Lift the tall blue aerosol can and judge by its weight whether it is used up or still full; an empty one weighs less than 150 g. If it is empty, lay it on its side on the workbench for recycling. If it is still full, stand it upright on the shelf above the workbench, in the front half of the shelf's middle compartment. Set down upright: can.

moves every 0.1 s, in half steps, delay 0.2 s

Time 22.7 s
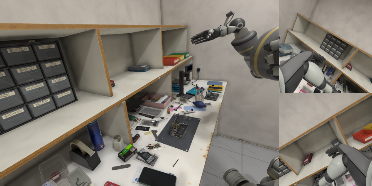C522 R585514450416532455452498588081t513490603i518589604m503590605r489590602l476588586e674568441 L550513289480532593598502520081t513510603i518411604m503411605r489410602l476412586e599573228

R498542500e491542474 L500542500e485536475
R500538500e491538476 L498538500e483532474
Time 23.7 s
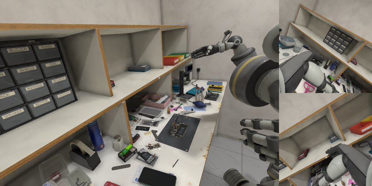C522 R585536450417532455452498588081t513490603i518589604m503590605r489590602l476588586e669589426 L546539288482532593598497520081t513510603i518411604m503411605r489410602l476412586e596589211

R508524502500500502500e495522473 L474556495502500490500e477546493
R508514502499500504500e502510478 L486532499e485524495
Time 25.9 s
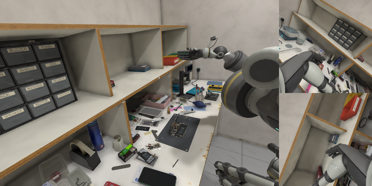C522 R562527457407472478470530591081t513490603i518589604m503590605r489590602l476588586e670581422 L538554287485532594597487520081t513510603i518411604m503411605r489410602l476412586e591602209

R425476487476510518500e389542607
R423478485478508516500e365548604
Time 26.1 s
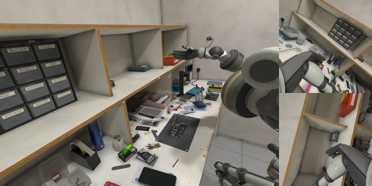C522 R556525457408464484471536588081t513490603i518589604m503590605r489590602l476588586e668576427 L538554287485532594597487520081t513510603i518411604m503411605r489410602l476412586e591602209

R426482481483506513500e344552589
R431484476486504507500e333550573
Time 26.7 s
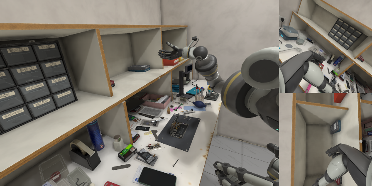C522 R532519450413452497470549582081t513490603i518589604m503590605r489590602l476588586e621591454 L538554287485532594597487520081t513510603i518411604m503411605r489410602l476412586e591602209

R434494462496496497500e394492497
R434498461e407492494
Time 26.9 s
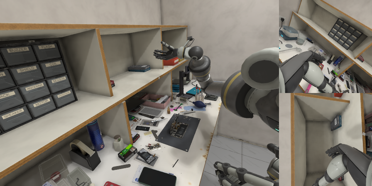C522 R524517446413451497469550581081t513490603i518589604m503590605r489590602l476588586e606592455 L538554287485532594597487520081t513510603i518411604m503411605r489410602l476412586e590602209

R435500459498496498500e414492489
R439502457499498496500e421492486
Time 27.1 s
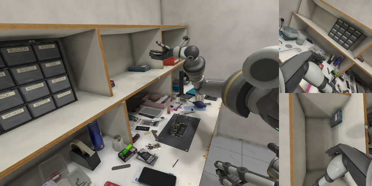C522 R517517441413452496468551580081t513490603i518589604m503590605r489590602l476588586e594591455 L539554287485532594597487520081t513510603i518411604m503411605r489410602l476412586e591602209

R444502454501500494500e420490480
R445504448501500494500e418492474
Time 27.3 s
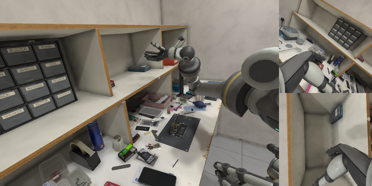C522 R510517437412453496468552579081t513490603i518589604m503590605r489590602l476588586e585590454 L538554287485532594597487520081t513510603i518411604m503411605r489410602l476412586e591602209

R440510443499500494500e418492470
R439514435500502492500e412492460
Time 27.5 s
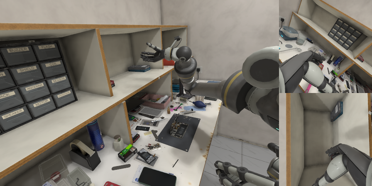C522 R505517432411455496470552580081t513490603i518589604m503590605r489590602l476588586e576589452 L539554287485532594597487520081t513510603i518411604m503411605r489410602l476412586e591602209

R443518428502506488500e398504439
R446522420503508486500e386516414
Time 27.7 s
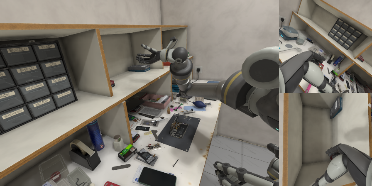C522 R498518426410457497472553580081t513490603i518589604m503590605r489590602l476588586e567588449 L538554287485532594597487520081t513510603i518411604m503411605r489410602l476412586e591602209

R450526413503510486500e388524394
R457530410503512486500e400526385
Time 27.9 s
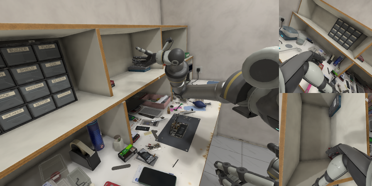C522 R492520418408461499477554581081t513490603i518589604m503590605r489590602l476588586e556588442 L538554287485532594597487520081t513510603i518411604m503411605r489410602l476412586e591602209

R464532411503514484500e419526382
R470538417503516484500e435534373
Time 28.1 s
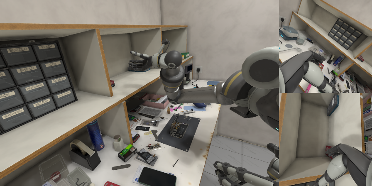C522 R487524408406466503483554582081t513490603i518589604m503590605r489590602l476588586e544591431 L538554287485532594597487520081t513510603i518411604m503411605r489410602l476412586e591602209

R471542421503518484500e452546360
R469550420505520483500e470548364
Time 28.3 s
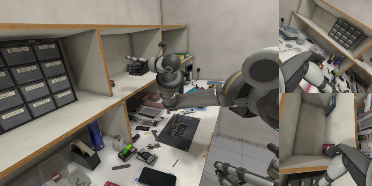C522 R483528398404472508491554584081t513490603i518589604m503590605r489590602l476588586e535593418 L538554287485532594597487520081t513510603i518411604m503411605r489410602l476412586e591602209

R466554422507520483500e487544379
R464562426509520485500e501544390
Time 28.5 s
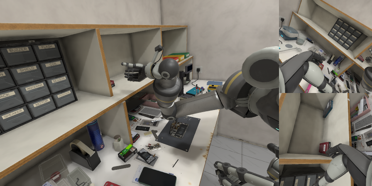C522 R480533390403478514501553585081t513490603i518589604m503590605r489590602l476588586e530598402 L538554287485532594597487520081t513510603i518411604m503411605r489410602l476412586e591602209

R461568427509522484500e512542400
R458574433511522484500e517538412
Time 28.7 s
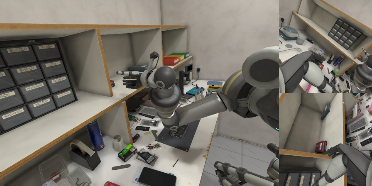C522 R476539381403484521510550586081t513490603i518589604m503590605r489590602l476588586e528603389 L538554287485532594597487520081t513510603i518411604m503411605r489410602l476412586e591602209

R459578439513520484500e520532429
R458584447515520485500e519524447 L500500500
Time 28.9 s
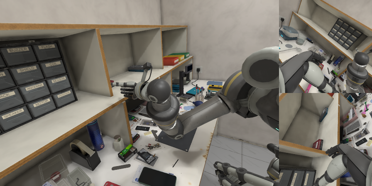C522 R472547373405489528521545587081t513490603i518589604m503590605r489590602l476588586e529607377 L538554287485532594597487520081t513510603i518411604m503411605r489410602l476412586e591602209

R456584453515520485500e521520445
R456586457515520485500
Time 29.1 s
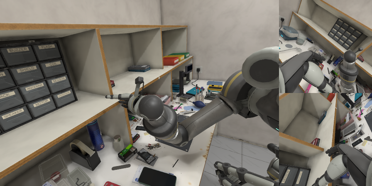C522 R467556367407493535530539587081t513490603i518589604m503590605r489590602l476588586e532611369 L538554287485532594597487520081t513510603i518411604m503411605r489410602l476412586e591602209

R455588460515518485500
R452586474515516485500e497492483
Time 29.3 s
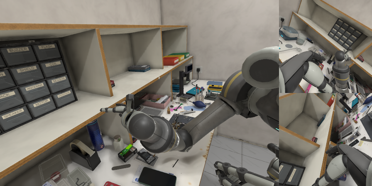C522 R463566362409496542539531587081t513490603i518589604m503590605r489590602l476588586e534613363 L538554287485532594597487520081t513510603i518411604m503411605r489410602l476412586e591602209

R449582492515514487500e491486492
R449574519514510489500e496492497
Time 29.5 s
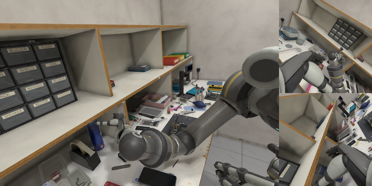C522 R458576358412499548546523585081t513490603i518589604m503590605r489590602l476588586e535614359 L538554287485532594597487520081t513510603i518411604m503411605r489410602l476412586e591602209

R452566537514504489500e499500506
R455552552512498490500
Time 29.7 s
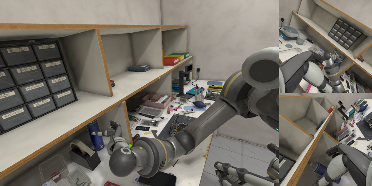C522 R452584359415499553552516584081t513490603i518589604m503590605r489590602l476588586e534612358 L538554287485532594597487520081t513510603i518411604m503411605r489410602l476412586e591602209

R459542563510496492500
R462536568507496493500
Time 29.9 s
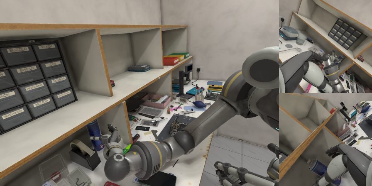C522 R447591363415500553553509584081t513490603i518589604m503590605r489590602l476588586e534612359 L538554287485532594597487520081t513510603i518411604m503411605r489410602l476412586e591602209

R465532564507494495500e493500544
R472526549507496495500e495496536
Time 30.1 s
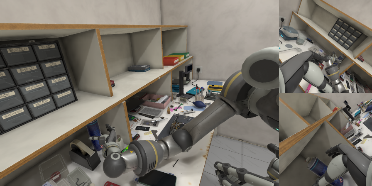C522 R442595371415500552552505585081t513490603i518589604m503590605r489590602l476588586e533612362 L538554287485532594597487520081t513510603i518411604m503411605r489410602l476412586e591602209

R481518533505498497500
R491508515
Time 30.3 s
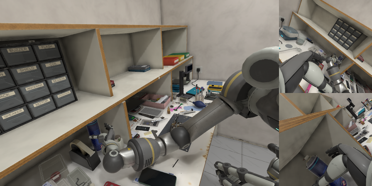C522 R438599377414500551551502586081t513490603i518589604m503590605r489590602l476588586e533612367 L538554287485532594597487520081t513510603i518411604m503411605r489410602l476412586e591602209

hold
hold
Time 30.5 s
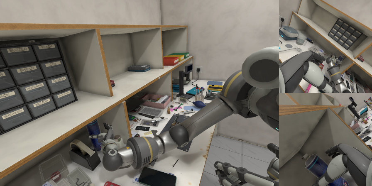C522 R437600380413500550550500587081t513490603i518589604m503590605r489590602l476588586e532612369 L538554287485532594597487520081t513510603i518411604m503411605r489410602l476412586e591602209

hold
R500500500
hold
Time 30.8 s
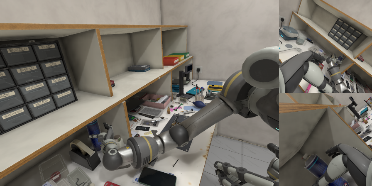C522 R437600380413500550550500587081t513490603i518589604m503590605r489590602l476588586e532612369 L538554287485532594597487520081t513510603i518411604m503411605r489410602l476412586e591602209

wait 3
R498502512500496500500
R493504525500490500500
R490508543500484500500
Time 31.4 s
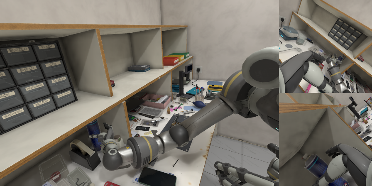C522 R437600380413500550550500587081t513490603i518589604m503590605r489590602l476588586e532612369 L538554287485532594597487520081t513510603i518411604m503411605r489410602l476412586e591602209

R483510554500482500500
R477512553500482500500
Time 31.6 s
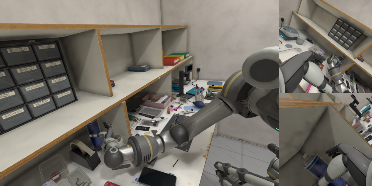C522 R436601383412500547547500588081t513490603i518589604m503590605r489590602l476588586e533613372 L538554287485532594597487520081t513510603i518411604m503411605r489410602l476412586e591602209

R471512543500482500500
R467512532500486500500
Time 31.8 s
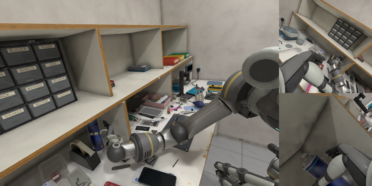C522 R434602388409500541541500591081t513490603i518589604m503590605r489590602l476588586e535616378 L538554287485532594597487520081t513510603i518411604m503411605r489410602l476412586e591602209

R464510526500488500500
R468508516500490500500
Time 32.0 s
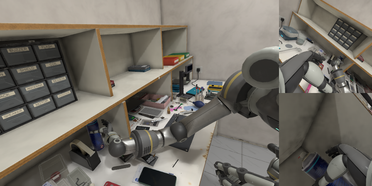C522 R431603393406500535535500594081t513490603i518589604m503590605r489590602l476588586e535616382 L538554287485532594597487520081t513510603i518411604m503411605r489410602l476412586e591602209

R477508512500494500500
R487502506
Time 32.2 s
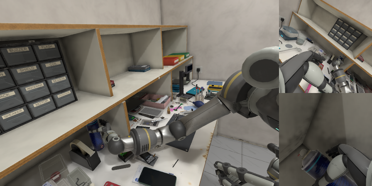C522 R426604396405500530530500595081t513490603i518589604m503590605r489590602l476588586e534614383 L538554287485532594597487520081t513510603i518411604m503411605r489410602l476412586e591602209

hold
R500500500
